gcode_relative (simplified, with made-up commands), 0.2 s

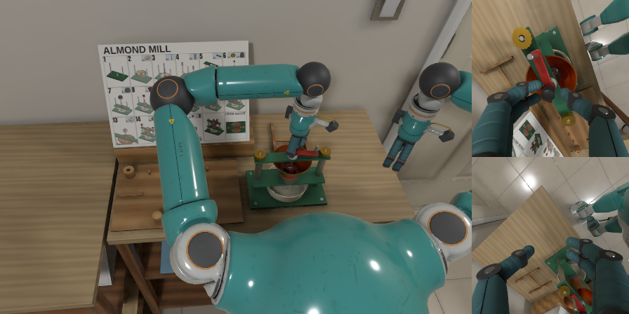R 333 -261 224, 0 0 -100, -80 59 0, 50, tips 0 -34 145, 12 33 146, -12 33 147. L 401 -21 199, 7 0 -100, -86 50 -6, 28, tips 0 23 145, 12 -22 146, -12 -22 147. Base. Camera -191 207 890, 63 -8 -77, -9 -100 2

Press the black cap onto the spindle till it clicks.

T1 G91 G1 X0.0 Y0.0 Z0.0 A0.0 B0.0 C0.0 S49.9
T2 G91 G1 X-0.1 Y0.0 Z3.3 A0.0 B0.4 C0.0 S29.4
